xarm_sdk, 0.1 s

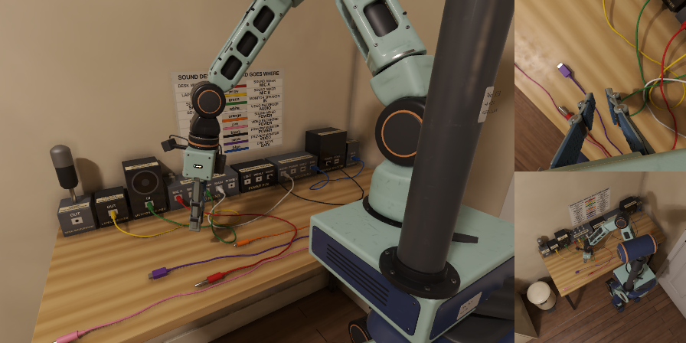R 342 304 95, 8 16 -98, 89 -46 0, 24. Base. Camera -237 444 437, 82 -43 -36, -47 -88 -2
arm.set_servo_cartesian([341.6, 303.7, 95.1, 179.9, -10.2, 62.3])
arm.set_gripper_position(147)
base.move(0.0, 0.0, 0.0)

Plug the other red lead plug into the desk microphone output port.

arm.set_servo_cartesian([307.4, 305.6, 93.1, 180.4, -10.1, 71.7])
